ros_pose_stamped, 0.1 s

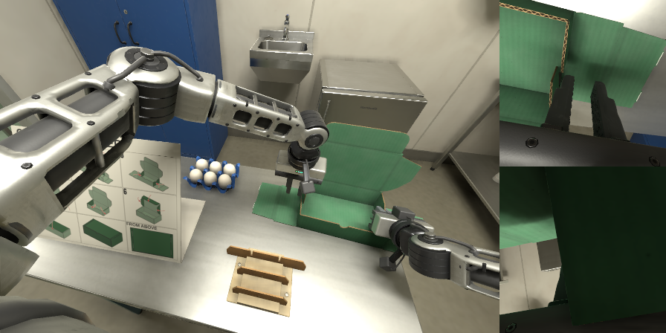R 519 -251 39, 83 2 -56, -2 100 0, 2. L 485 -2 93, 9 -1 -100, 2 100 -1, 20. Base. Head 16 45. Camera 117 22 528, 68 19 -70, 27 -96 0
right_pose: {position: {x: 0.5192, y: -0.2511, z: 0.0395}, orientation: {x: -0.010, y: 0.882, z: 0.006, w: 0.470}}
right_gripper: {position: 0.0021}
left_pose: {position: {x: 0.4848, y: -0.0021, z: 0.0935}, orientation: {x: 0.008, y: 0.999, z: -0.003, w: 0.043}}
left_gripper: {position: 0.0198}
base: {forward: 0.0000, left: 0.0000, turn_left: 0.000}
head: {pan: 0.275, tilt: 0.783}

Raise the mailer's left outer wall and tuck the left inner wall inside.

right_pose: {position: {x: 0.5187, y: -0.2503, z: 0.0294}, orientation: {x: -0.012, y: 0.884, z: 0.005, w: 0.468}}
right_gripper: {position: 0.0000}
left_pose: {position: {x: 0.4923, y: 0.0441, z: 0.0923}, orientation: {x: 0.008, y: 0.995, z: -0.005, w: 0.098}}
base: {forward: 0.0000, left: 0.0001, turn_left: 0.000}
